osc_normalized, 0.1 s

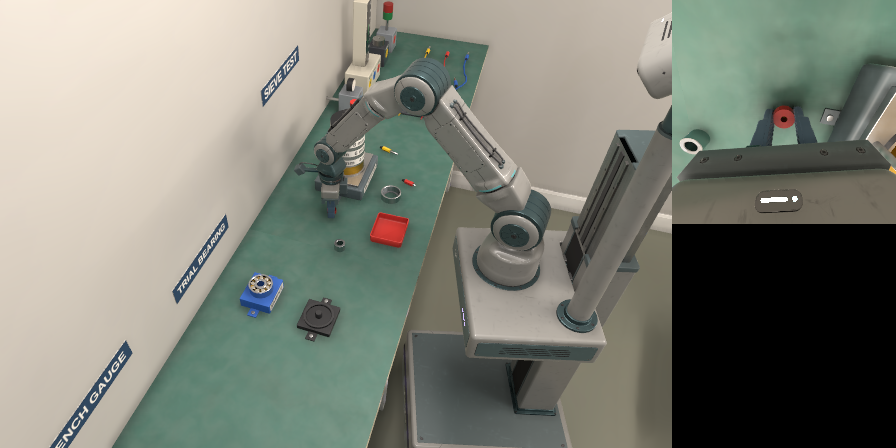R 511 -233 815, 0 0 -100, 0 -100 0, 26. Base. Camera 430 909 1927, 4 -70 -71, -100 -5 -1

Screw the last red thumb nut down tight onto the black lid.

[0.001, 0.001, 0.022, 0.000, 0.000, 0.000, 0.70, 0.000, 0.000, 0.000]
